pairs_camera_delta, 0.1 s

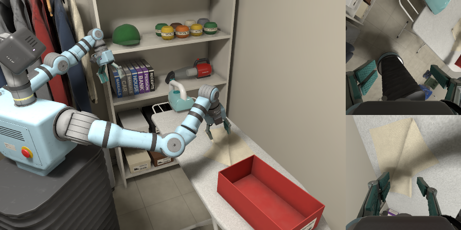R 199 75 1130, 28 67 68, -91 41 -2, 67. L -303 -178 1328, 31 90 29, 79 -7 -61, 120. Camera 1624, -3 -86 -52

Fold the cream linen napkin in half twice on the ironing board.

R: position x=-18 y=+18 z=-40 rotation rx=-3.8 ry=-4.8 rz=+2.4 grip=-1 | L: position x=+0 y=+0 z=+0 rotation rx=+0.1 ry=+0.0 rz=+0.0
